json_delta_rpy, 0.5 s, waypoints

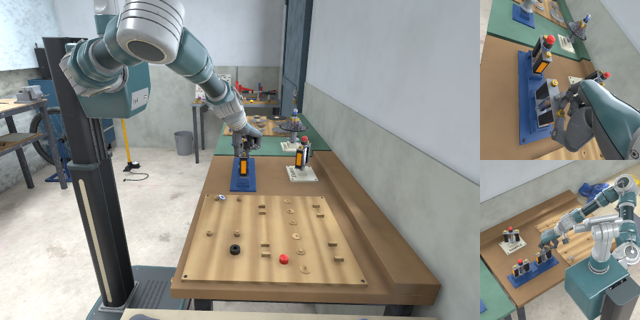R 456 -26 104, 0 0 -100, 55 84 0, 6, tips 16 31 106, 19 62 108, 7 43 69, -10 40 60, -22 40 54. Base. Camera 498 -869 440, -6 92 -38, 100 7 1

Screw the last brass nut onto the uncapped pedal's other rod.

{"arm": {"position": {"x": 1.0, "y": 0.2, "z": 1.2}, "rotation": {"roll": 0.2, "pitch": -0.2, "yaw": 0.8}, "grip": 0.02, "thumb": {"thumb_x": 1.7, "thumb_y": 3.8, "thumb_z": 0.9}, "index": {"index_x": -0.8, "index_y": -4.0, "index_z": 0.0}, "middle": {"middle_x": -0.5, "middle_y": -0.1, "middle_z": 4.4}, "ring": {"ring_x": 0.1, "ring_y": 0.7, "ring_z": 5.5}, "little": {"little_x": 1.1, "little_y": -0.9, "little_z": 5.0}}, "base": {"forward": 0.2, "left": 0.1, "turn_left": 0.0}}
